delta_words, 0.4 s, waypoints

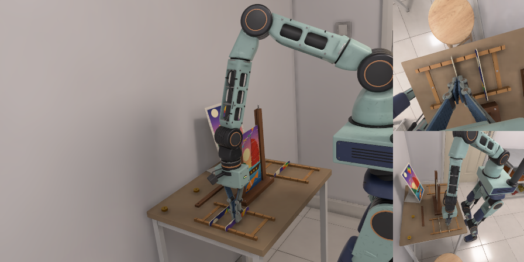R 51 675 1086, 0 100 0, -79 0 61, 1. Base. Camera 703, -4 32 95, 99 12 0

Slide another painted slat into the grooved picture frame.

R right 23 up 145 away 30 tipaway 0 close 1 B500500500
